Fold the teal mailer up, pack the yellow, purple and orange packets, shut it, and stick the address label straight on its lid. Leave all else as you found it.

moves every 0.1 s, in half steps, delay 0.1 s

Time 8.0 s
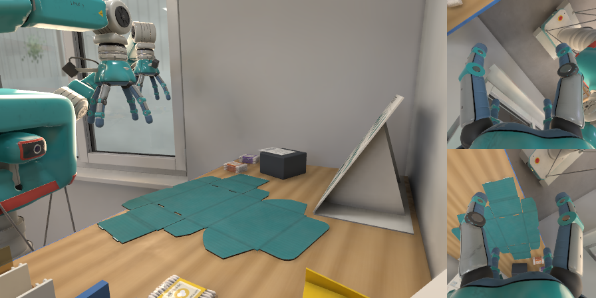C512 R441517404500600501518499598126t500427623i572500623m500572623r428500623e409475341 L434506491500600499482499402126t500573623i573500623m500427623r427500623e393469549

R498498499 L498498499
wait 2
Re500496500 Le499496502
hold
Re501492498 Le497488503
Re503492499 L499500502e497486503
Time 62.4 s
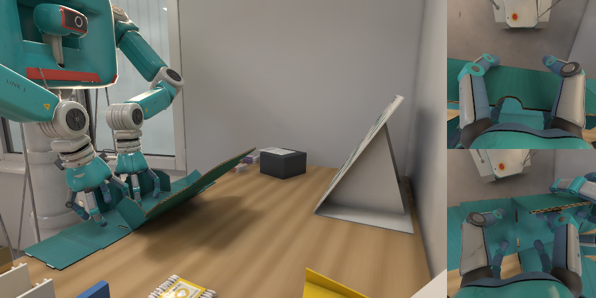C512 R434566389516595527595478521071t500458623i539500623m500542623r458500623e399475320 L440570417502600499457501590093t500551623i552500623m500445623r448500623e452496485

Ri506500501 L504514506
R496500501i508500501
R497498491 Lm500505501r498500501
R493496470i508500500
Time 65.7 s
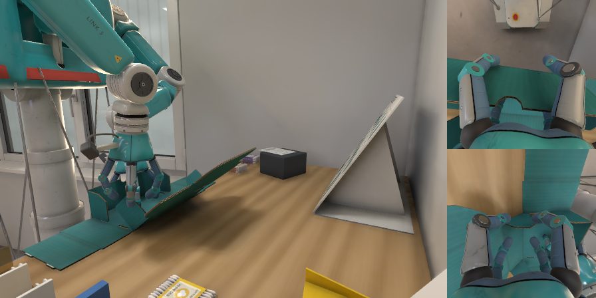C512 R455552375488599507473490596048t500468623i530500622m500530623r470500622e424449336 L440570417502600499457502590089t500552623i551500623m500449623r448500623e453495485

R500534506t500504501i496500501m500496501r503500501e503530518
R498530506t500502501i498500501m500498501r502500501
R497524503t500502501r500500502 Lm500501501
R497512501t500504499i495500499m500495499r505500499
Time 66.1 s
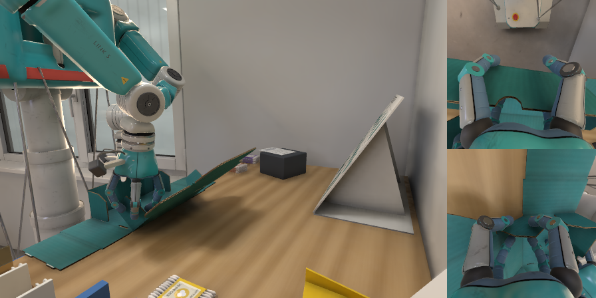C512 R455560376484598508473488595038t500473623i524500623m500524623r475500622e424456339 L440570417502600499457502590089t500552623i551500623m500449623r448500623e453495485

Rt500509497i486500495m500486495r513500495
Rt500503499i496500499m500495499r505500499 Lm500501501
Rt500498502i503500502m500503502r497500502 Lm500501500
Rt500500502i501500503m500501503r499500503
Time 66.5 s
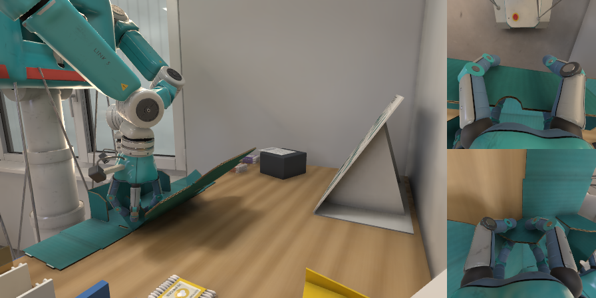C512 R455562377485598508473488595022t500480621i516500620m500516620r483500620e424457339 L440570417502600499457502590089t500552623i551500623m500449623r448500623e453495485

Rt500502501 Lm500501500
Rt500505500i496500500m500496500r504500500 Lm500500501
Rt500505500i495500500m500495500r505500500 Lm500500501
Rt500505500i495500500m500495500r505500500
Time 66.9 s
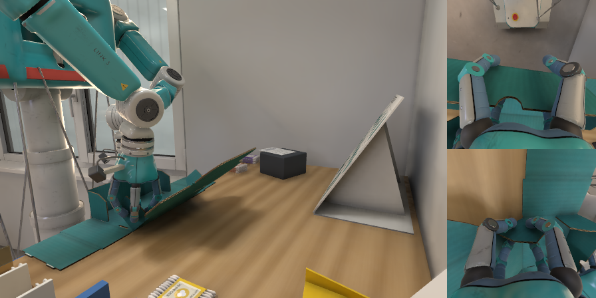C512 R455562377485599508473488595023t500481623i518500623m500517623r482500623e424457339 L440570417502600499457502590089t500552623i551500623m500449623r448500623e453495485

Rt500505500i495500500m500495500r505500500
R502500501t500505500i494500500m500495500r505500500
Rt500505500i494500500m500495500r505500500 Li500500501
Rt500505500i494500500m500495500r505500500 Lm500499500r502500501
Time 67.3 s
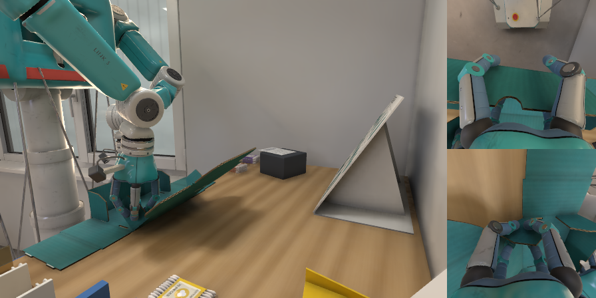C512 R455562376485599508473488595012t500487623i513500624m500512623r487500623e424457339 L440570417502600499457502590089t500552623i551500623m500449623r448500623e453495485

R500498500t500505500i494500500m500494500r505500500
Rt500501500i497500499m500498499r502500500 Li499500500
Rt500507496i488500493m500489493r511500494
Rt500513491i480500486m500480486r519500487
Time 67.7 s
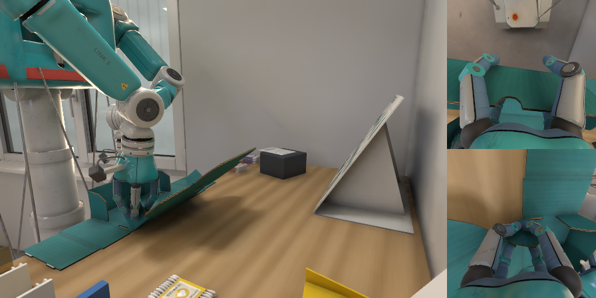C512 R455562377485599508473488595006t500490624i510500625m500509625r490500624e424457339 L440570417502600499457502591089t500552623i552500624m500449623r448500623e453495485

Rt500517488i475500481m500475482r524500482
Ri476500482
Rt500510494i483500489m500483489r516500490
Rm500484490 Lm500499501
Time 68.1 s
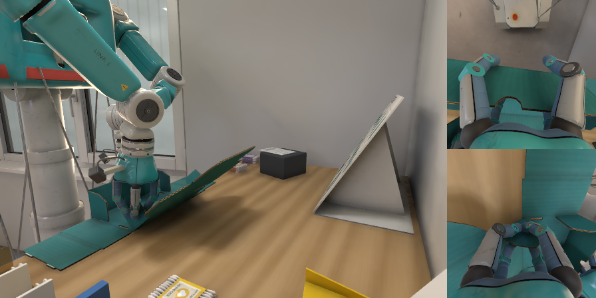C512 R455562377485598508473488595002t500492622i507500623m500508623r493500622e424458339 L440570417502600499457502591089t500552623i552500624m500449623r448500623e453495485

Li499500499
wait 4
R502496501 Lm500498501
hold
hold
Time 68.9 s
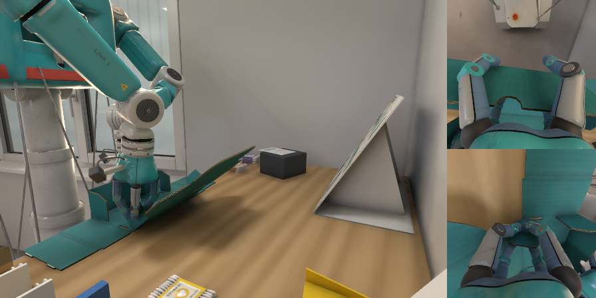C512 R455562377485598508473488595003t500492622i508500623m500508623r492500623e424458340 L440570417502600499457502590089t500552623i551500623m500449623r448500623e453495485

R500496500501500498500 Li500500501
R497494501496500494500
R493494502492500487500
R490494505488500479500
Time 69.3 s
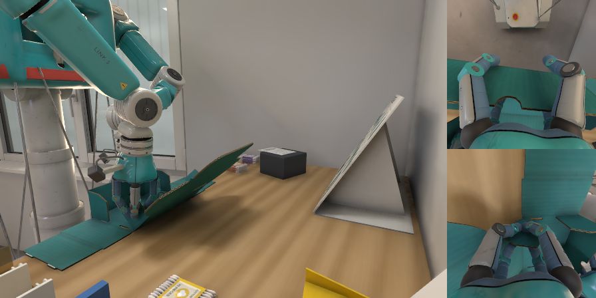C512 R455562377488599506472491596003t500492622i508500623m500508623r492500623e425457340 L440570417502600499457502590090t500552623i552500623m500449623r448500623e453495485

R484494505484500472500
R481496506481500468500t500510494e511478512
R480498508481500468500t500511493i481500487m500481487r519500487e501502503 Lm500498500
R480500508482500466500t500513492i479500486m500479486r521500486e497518501
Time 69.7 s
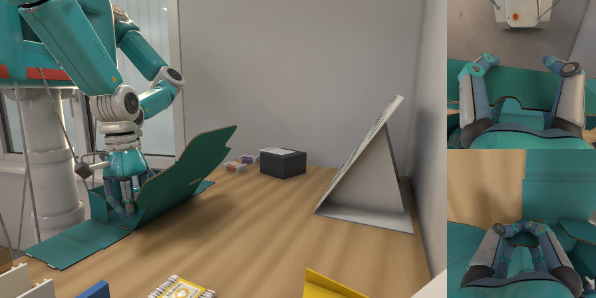C512 R452561378509599494472508596002t500492622i508500623m500508623r492500623e427451342 L440570417502600499457502590090t500552623i552500623m500449623r448500623e453495485

R480500508482500466500t500514491i477500484m500477484r523500484e495528503
R480502508480502466500e495538509
R482504509480502464500e496544518
R482506509480500464500 Li499500500
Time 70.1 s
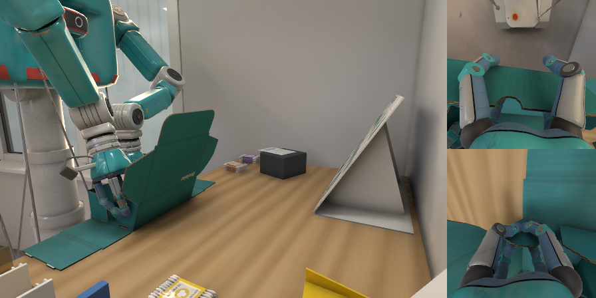C512 R450562380534592481476528593002t500492622i508500623m500507623r492500623e426456343 L440570417502600499458502591089t500552623i552500623m500449623r448500623e453495485

R482506509480500466500
R483508507482502466500
R487510506482500466500 Li499500500m500497501
R489512507480500466500e476570528
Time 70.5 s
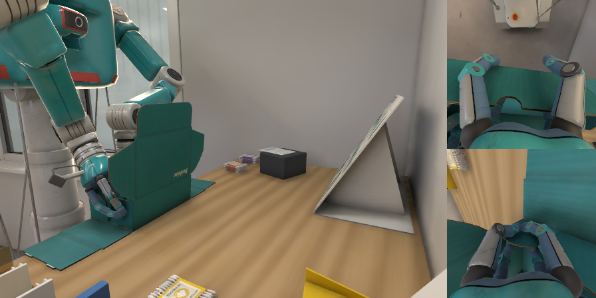C512 R447563381556577470486544589002t500492622i508500623m500507623r493500623e425467349 L440570417502600499458502591089t500552623i552500623m500449623r448500623e453495485

R490514505479500468500e468574525
R493514502485502474500
R496512501491500484500
R497512501494500492500 Lm500497500
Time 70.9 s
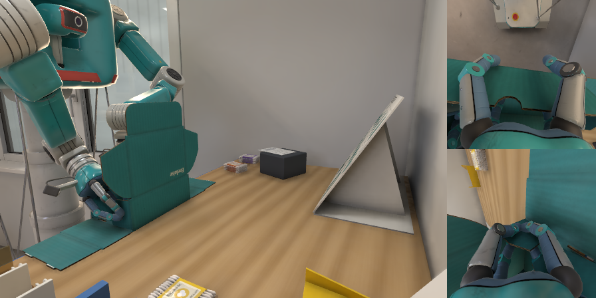C512 R446564382571559462497556583002t500492622i508500623m500507622r493500623e421479354 L440570417502600499458502591089t500552623i551500623m500449623r448500623e453495485

hold
hold
R497510501497500497500
R497512501496500494500e484526503
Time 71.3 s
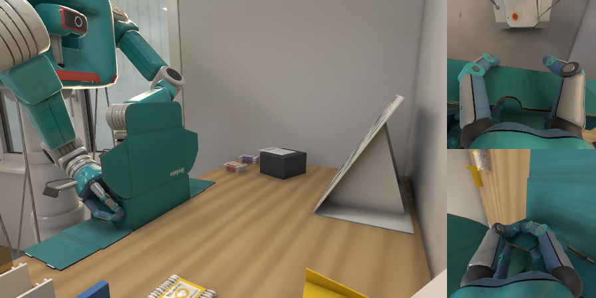C512 R446564382572558462498557582002t500492622i508500623m500507622r493500623e420480355 L440570417502600499458502591090t500552623i551500623m500449623r448500623e453495485

R497512501494500492500e478532501
R497512501492500491500e480532504
hold
hold
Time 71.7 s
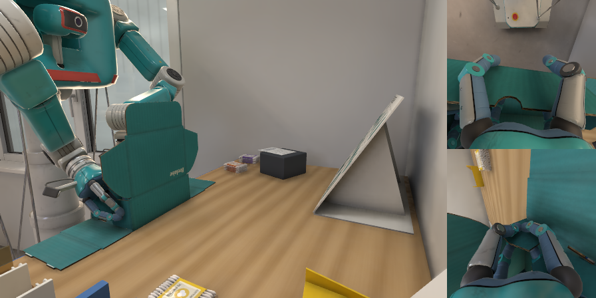C512 R446564382572557461499557582002t500492622i508500623m500507622r493500623e418482353 L440570417502600499458502591090t500552623i551500623m500449623r448500623e453495485

hold
L503508505
L503500505503496505500
L503480505503494505500
L503456505501492503500i500500499r501500500
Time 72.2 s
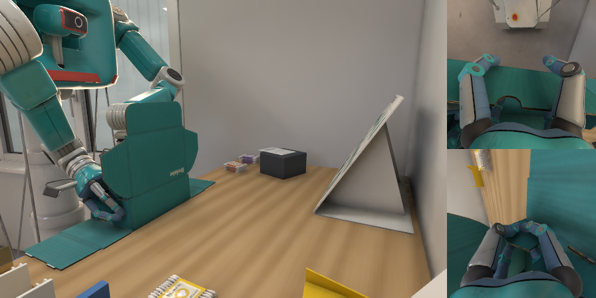C512 R446564382572557461499557582002t500492622i508500623m500507622r493500623e418482353 L440570417502600500457501590091t500552623i551500623m500447623r449500624e453495485

L503426505m500501500r499500500
L503414511499500502500t500499500i499500500m500503500r500500499
L513428519495504503500t500495500i493500500m500506500r505500499
L524456529491508503500t500488499i483500499m500516499r516500498
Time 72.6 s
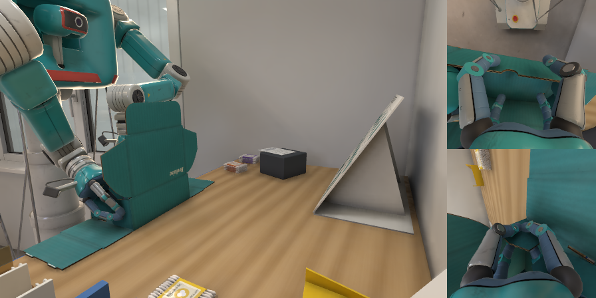C512 R446564382573557462498557582002t500492622i508500623m500507622r493500623e418482353 L441557419501600500455501589091t500551623i551500623m500447623r450500624e458492488

L551476544484514503500t500478497i468500494m500531495r531500494e535474577
L577486560478520501500t500475495i467500491m500534492r533500491
L591492568476520503500t500508501i512500502m500491501r489500502
L589498574478518503500r477500504
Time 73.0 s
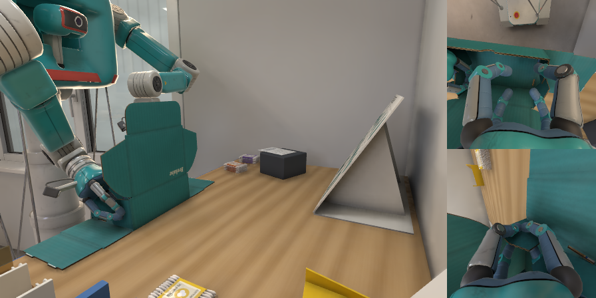C512 R446564382573557462498557582002t500492622i508500623m500507622r493500623e418482353 L451550427499599488464510593043t500530621i523500619m500474620r476500619e465486504

L580508582487512502500t500517502
L571522585
L553548556
L537564515
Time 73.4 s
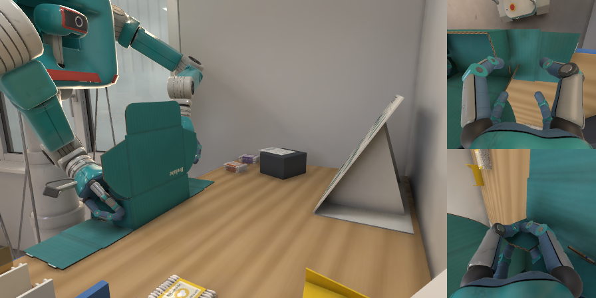C512 R446564382573557462498557582002t500492622i508500623m500507622r493500623e418482353 L468552444496597478472520594078t500546623i546500624m500455623r455500623e466480526

L509554480
L489530463
L473512449501500498500
L467504441
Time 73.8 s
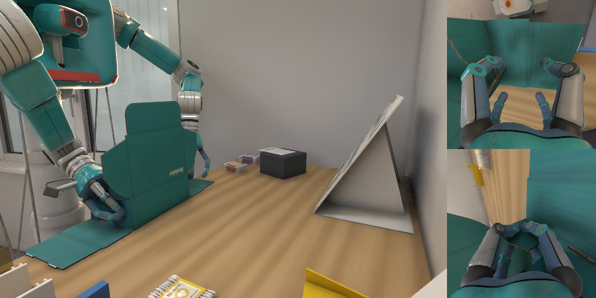C512 R446564382573557462498557582002t500492622i508500623m500507622r493500623e418482353 L472563443496597478471520594080t500547623i547500624m500454623r454500623e464485521

L469500441
L467498441
L480496453m500494499
L491496472i500500499m500494499
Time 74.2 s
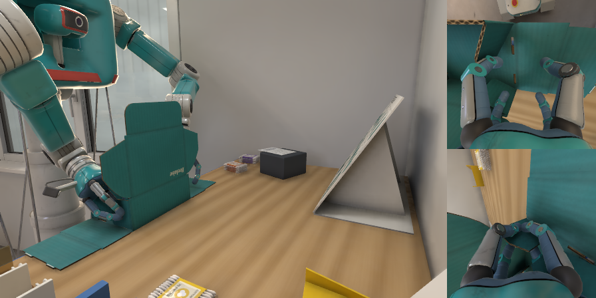C512 R446564382572557461499557582002t500492622i508500623m500507622r493500623e418482353 L466564431496598478471520594076t500547623i547500624m500457623r453500623e463489511

L498498487m500494499
Lm500493500
L503496505m500493500
L508496515m500492500e508490513
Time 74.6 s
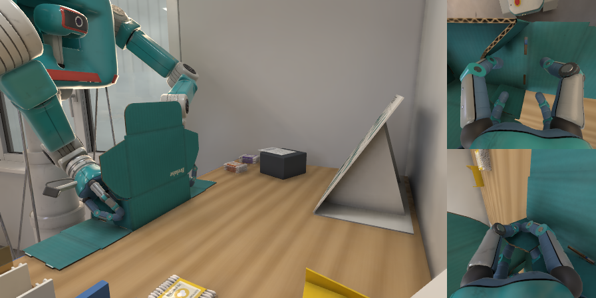C512 R446564382572557461499557582002t500492622i508500623m500507622r493500622e418482353 L464564427496598478472520594077t500546623i546500623m500456623r453500623e463489508

L516496533i501500500
L525494551
L533490564
L534482568
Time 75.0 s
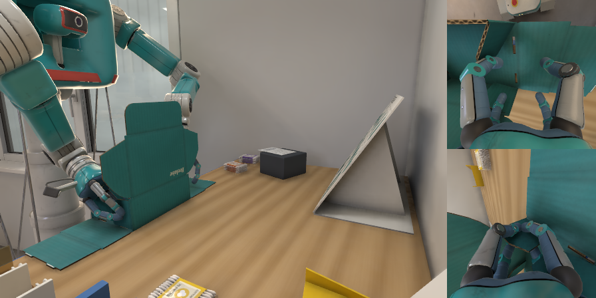C512 R446564382572557461499557582002t500492622i508500623m500507622r493500623e418482353 L467563434497598478472520594083t500546623i546500623m500450623r453500623e464487514

L526470572m500501500
L513458570m500504500
L502456556
L498464537
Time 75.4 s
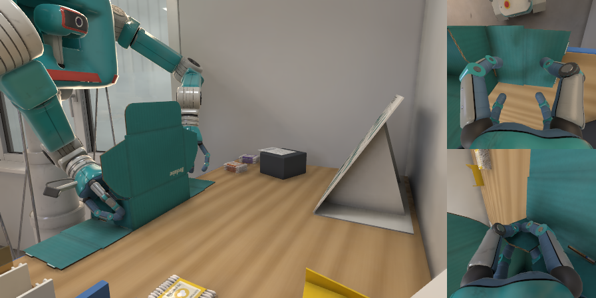C512 R446564382573557462498557582002t500492622i508500623m500507622r493500623e418482353 L472558449497598478472520594083t500546623i547500623m500450623r453500623e465481528

L498480518
hold
L500498500
hold
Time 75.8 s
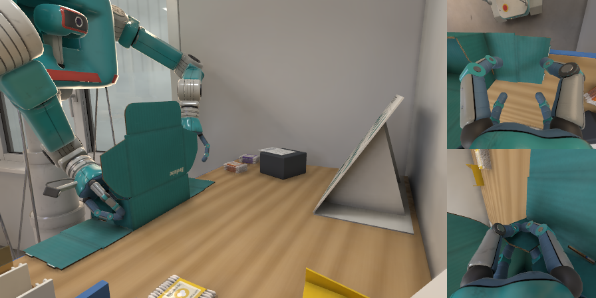C512 R446564382573557462498557582002t500492622i508500623m500507622r493500623e418482353 L472553454496598478472520594081t500546623i547500623m500453623r453500623e465478534

L500496500500502500500t500504500i504500500m500497500r496500500
L494484504502508494500t500506500i505500500m500496500r495500500
L485472512505518485500t500504500i504500500m500497500r496500500
L475462519507534473500t500510500i510500500m500490500r490500500
L464458526510546465500t500504500i503500500m500496500r497500500
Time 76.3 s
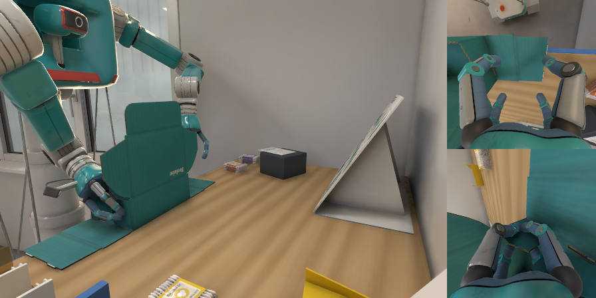C512 R446564382573557462498557582002t500492622i508500623m500507622r493500623e418482353 L471550455500598480479520596088t500551623i550500623m500450623r450500623e466476535

L455470527510548463500t500509500i510500500m500490500r490500500
L452492524508546465500t500514500i515500500m500485500r484500500
L448528523504540468500t500515500i517500500m500484500r483500500
L444556523499536470500
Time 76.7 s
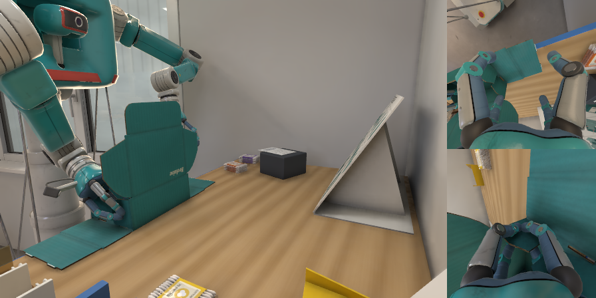C512 R446564382573557462498557582002t500492622i508500623m500507622r493500623e418482353 L462545460520597483517514598111t500563623i562500623m500438624r438500624e466473538

L440582522499534472500t500504500e456558511
L442596521499534472500m500499500e452562505
L452602518497530472500e447564501
L462600513496524473500
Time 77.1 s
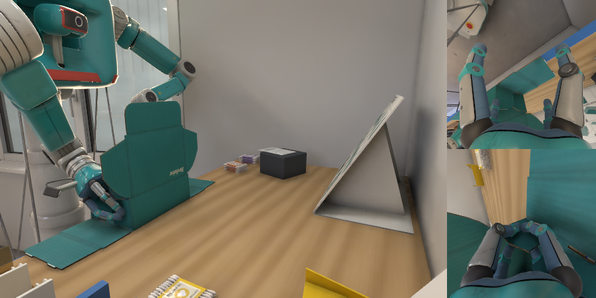C512 R446564382573557462498557582002t500492622i508500623m500507622r493500623e418482353 L451561465535591476544507590126t500573623i573500623m500427623r427500623e457485540

L471596511494512475500
L478594509491498476500
L483594507489492477500e427564480
L488590504489490477500e430558470
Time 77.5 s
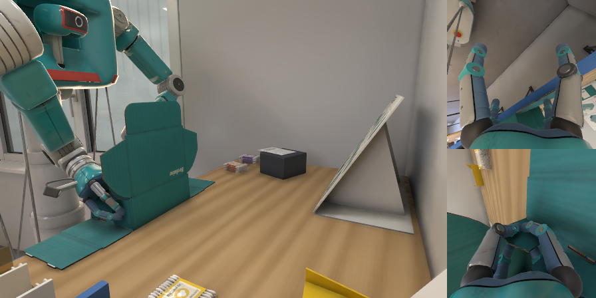C512 R446564382573557462498557582002t500492622i508500623m500507622r493500623e418482353 L444582467549582469553501585126t500573623i573500623m500427623r427500623e443499539

L492576506492492485500r512500505e445546469
L493558508497494495500r525500514
L502524501499498497500r509500504
Lr502500501
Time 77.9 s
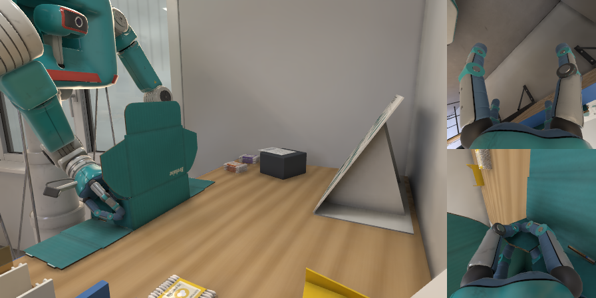C512 R446564382573557462498557582002t500492622i508500623m500507622r493500623e418482353 L443598468561572467548500588126t500573623i573500623m500427623r426500622e431508533

L500498500500500500500r499500500
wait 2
Lr499500500
Lt500506497i505500498m500494498r494500497
Lt500517491i517500491m500483491r483500491
Lt500526482i526500482m500474482r474500482
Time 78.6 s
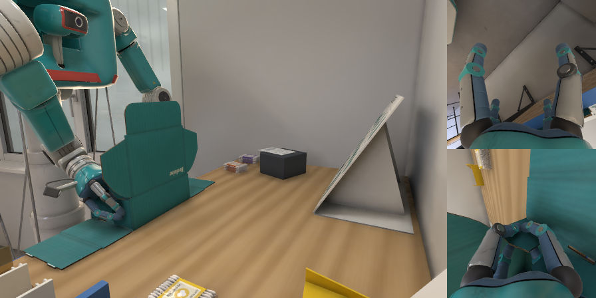C512 R446564382573557462498557582002t500492622i508500623m500507622r493500623e418482353 L442599468561572467548500588126t500574623i574500623m500426623r426500623e431509533

Lt500525479i526500478m500475478r474500478
Lt500516484
hold
Lm500495494
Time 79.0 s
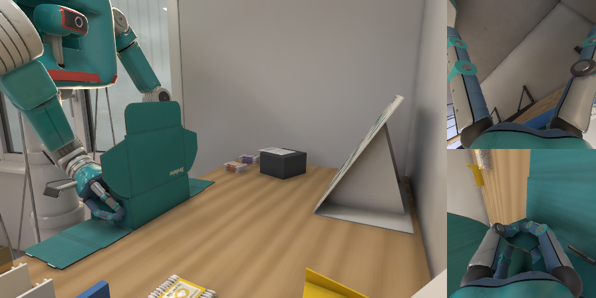C512 R446564382573557462498557582002t500492622i508500623m500507622r493500623e418482353 L442599468561572467548500588126t500602603i600500605m500400605r400500605e431509533

hold
L503498499
L509498497
L517498493
